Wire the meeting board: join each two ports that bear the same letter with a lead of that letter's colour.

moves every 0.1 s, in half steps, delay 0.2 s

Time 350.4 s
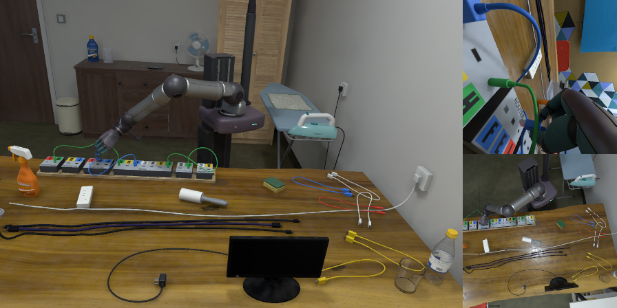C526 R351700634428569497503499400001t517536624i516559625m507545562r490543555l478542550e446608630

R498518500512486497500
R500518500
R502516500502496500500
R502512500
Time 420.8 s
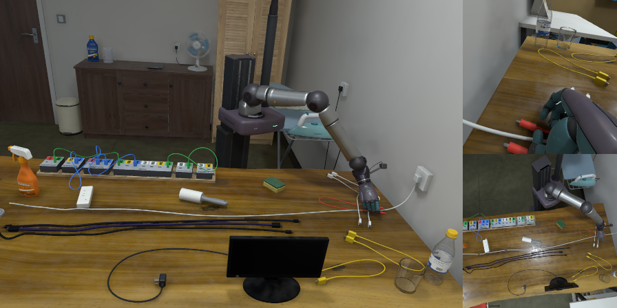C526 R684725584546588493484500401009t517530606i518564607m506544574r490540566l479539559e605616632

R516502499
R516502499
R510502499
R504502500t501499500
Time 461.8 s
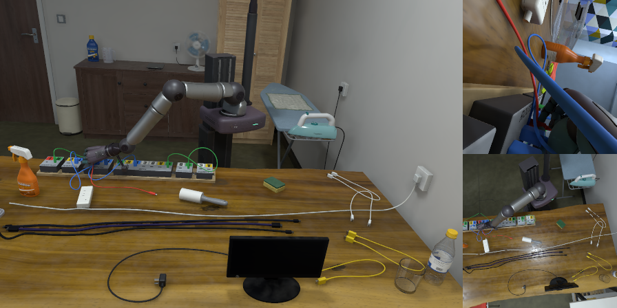C526 R338709634435548559433499426003t516534606i518560607m507544572r490541561l478539556e444613633

R494486504476500469500t502496500i500501500r500500502
R494486504474500467500
R494484504476500469500m499500501l501500502
R496488504483500479500
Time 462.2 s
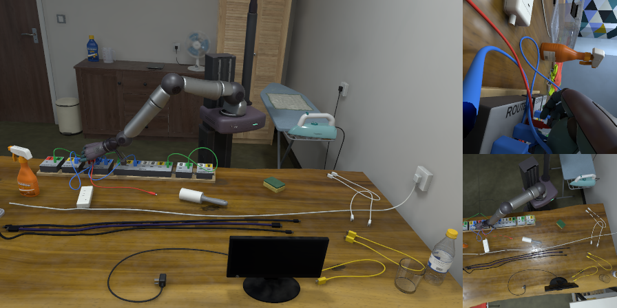C526 R338708635443564552432500426011t518528606i518565608m507544573r490540566l478539558e441605640

Rt500501500
Rt499502500m500500502l500500501
hold
Rt499502500
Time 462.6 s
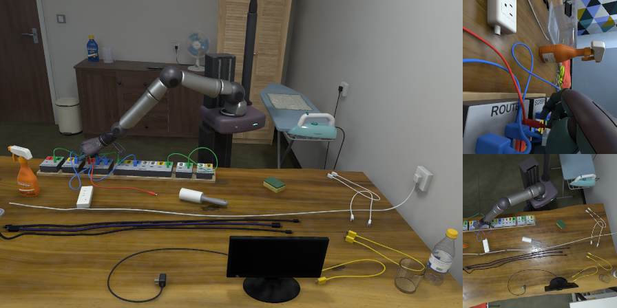C526 R337707635452575546432501426011t519528607i518564608m506543574r490540566l479539559e439602645

hold
R500496502t500505500i500495500m500501500
R500490502
R502486504i500495500
R502488504t500502500i501495500
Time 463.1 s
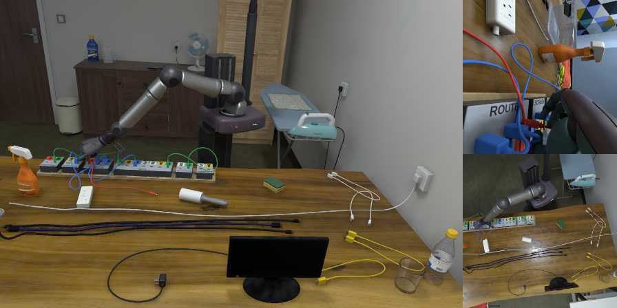C526 R337707635452575546432501426006t517531607i518562608m506543574r490540566l479539560e439601645

Ri501495500
R502496500t500502500i501495500
R502498500t500503500i500495500
Ri500495499
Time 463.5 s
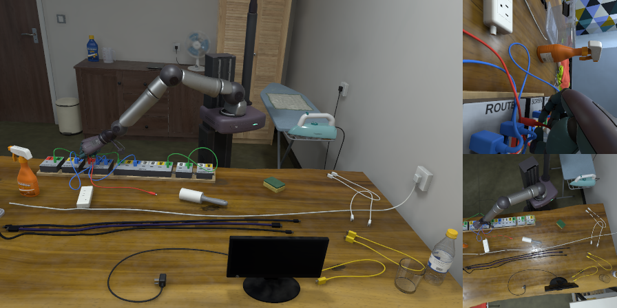C526 R337705635452575546432501426001t518534607i519556608m506544574r490540566l479539560e439600645

Rt500503499i500499499
R504502502t500505496i501494496m500500499r500500499l500500499
R504504500t502512493i503487492m500500497r500500497l501500497
R506506500t502516489i504483488
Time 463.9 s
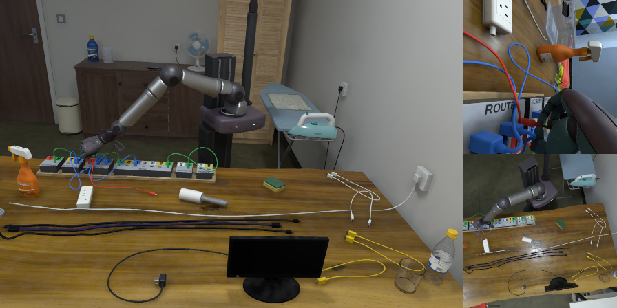C526 R337705635452575546432501426000t518536607i519554608m506544574r490540566l479539560e439600645

R506508500t502516490i504484489m500500497r500500497
R506510502m500500497r500500497l501500497
R506514502m500500497
R506516502m500500497r500500497
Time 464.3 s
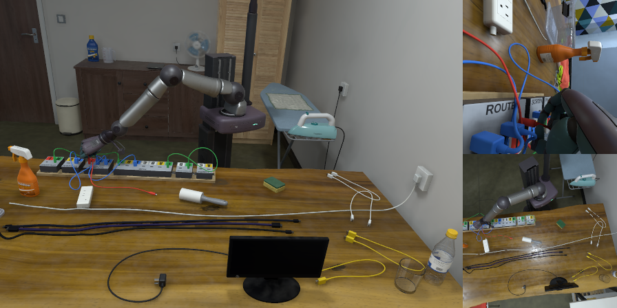C526 R337705635451574546432501426000t518537606i519553608m506544571r490540563l479539557e439600645

R508518502m500500497r500500497l500500498
hold
Rm500500497r500501497l500501498
hold
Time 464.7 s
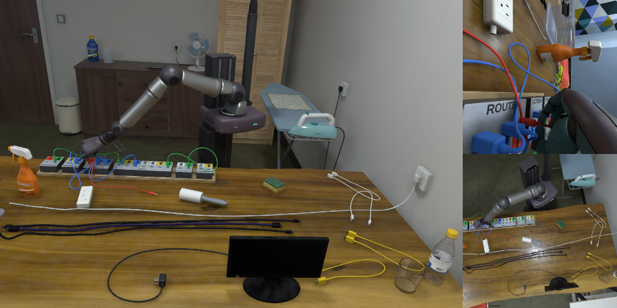C526 R337706635451574546432500427000t517538605i519553608m506544567r491540559l479539554e439601646

Rm500500497l500501499
hold
Rm500501498r499501499l500501499
hold
R508516500t502514492i503484490r499501499l500501499
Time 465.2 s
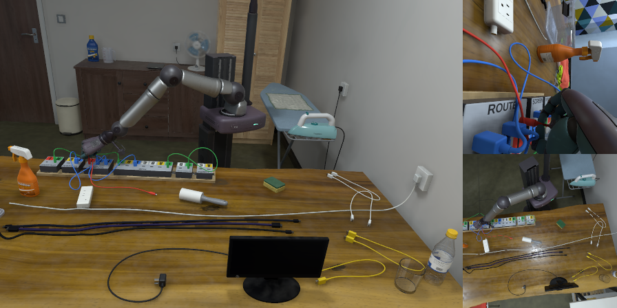C526 R337706635451574546432500427000t517538605i519553608m506545563r490542556l479541551e439601646

R508518500
R508522500
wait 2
R504510502i503485491r500501500
R502498502t502509496i502491494m500499503r500500501l500499501
R506484498t501499500i500502498m500498507r500499506l501498505
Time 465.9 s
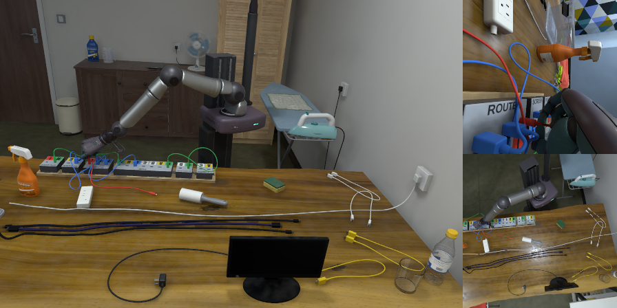C526 R337706635451574545432500427000t517538605i519553608m506545562r490542556l478541551e439601646

R513468489t500492502i499510500m500499509r500497506
R531434474500500496500t500491502i499512500m500500506r500499507l500499504
R546406463497500490500t499492502
R556392459497498478500t499497500i499504501m500500502r500501503l500500502
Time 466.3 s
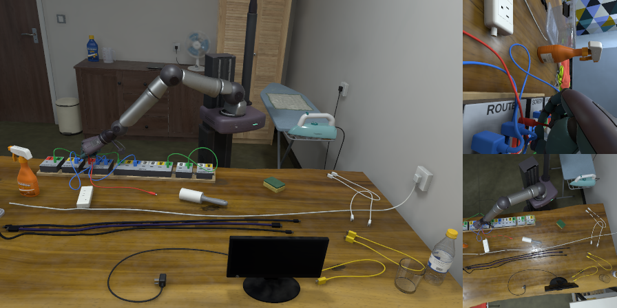C526 R338703634452575546432501426002t518534606i518559607m507543570r490540562l479539555e442597643

R558392465494498468500m500500503r500500502e585444435
R568406464492498456500t500500499i500499500l501500502e575454450
R584422459487496447500e557456475
R606446454483494439500l500500502e538454500
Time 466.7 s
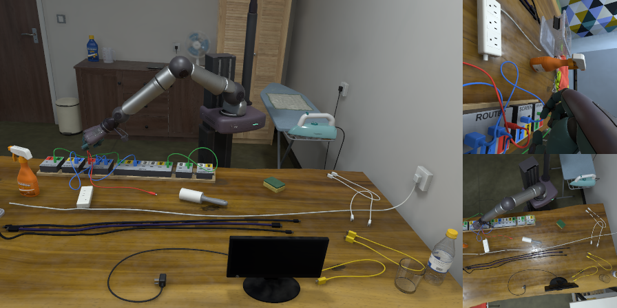C526 R350684626465583542435510425010t517529607i517565608m507544574r490540566l478539558e456585633

R621464449477492437500e523454519
R631480445471490439500l500500501e514456529
R635492445467488442500
R635504445463488446500
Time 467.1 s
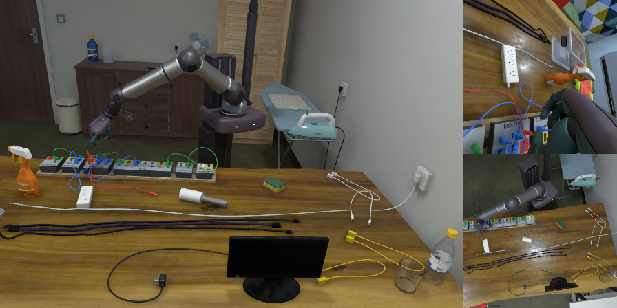C526 R368677618491594532442521421010t517529606i518565608m506544574r490540566l478539559e462576635

R635518445459488450500
R629542447457488454500
R622566451456488460500
R598598461460490468500
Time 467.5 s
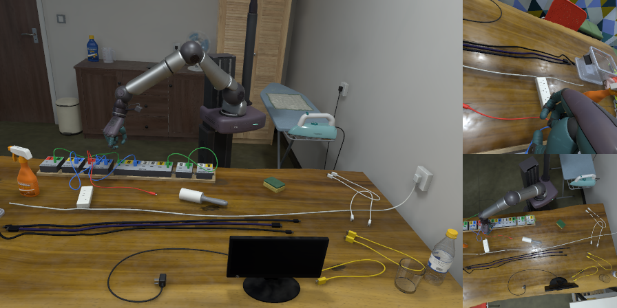C526 R392678607520597511455519413010t517529606i518565608m506544574r490540566l478539560e460571642

R575622472465494476500e425572516
R551638483473496483500
R535636488479498489500
R522608493488498495500
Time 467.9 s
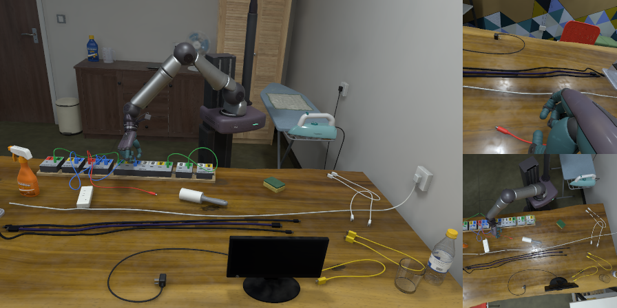C526 R410698599539591489463504407010t517529606i518565608m506544574r490540566l478539560e449581646

R512574497
R506538500496500500500
hold
hold
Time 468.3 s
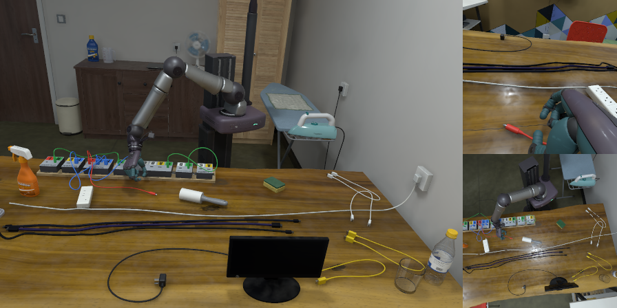C526 R413713598542590484464500407010t517529606i518565608m506544574r490540566l478539560e441593646

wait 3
R502498500
hold
hold
R516504493
R531510488
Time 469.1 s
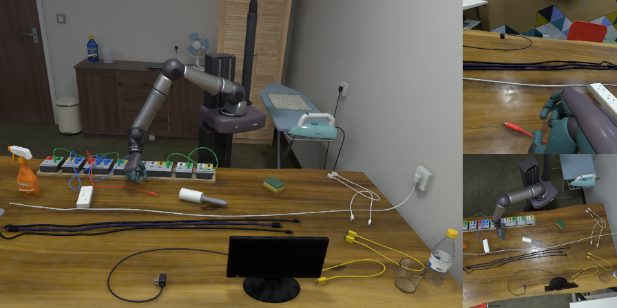C526 R413714598542589484464500407010t517529606i518565608m506544574r490540566l478539560e441594647

R551520479
R557530477500502498500
R549542481500504496500
R531550488500506494500
